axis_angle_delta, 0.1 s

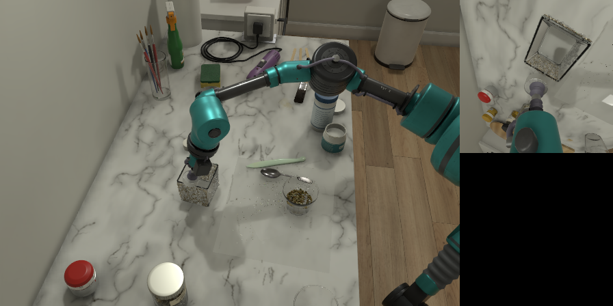R 517 -547 122, 25 -16 -96, -93 23 -28, 0. Camera 795 19 885, -38 -56 -74, -81 58 -2

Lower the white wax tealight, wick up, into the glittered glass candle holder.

position: -2.8 -2.4 -0.4; rotation: 0.60 0.80 0.00 9.5
